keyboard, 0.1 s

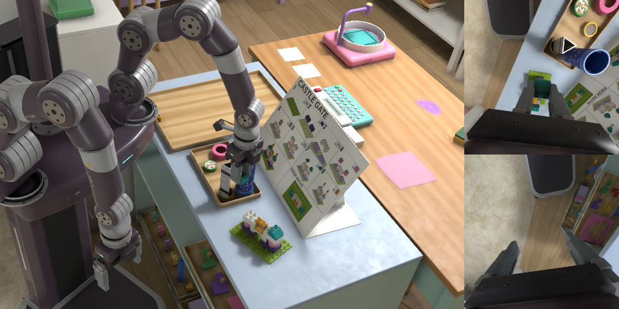R -183 1178 843, 0 100 0, 61 0 79, 94. L 109 1140 1151, -1 100 1, 72 0 69, 31. Base. Camera 1325, 5 68 73, 100 -7 0

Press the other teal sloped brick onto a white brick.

L> d11 f15 s11 x31
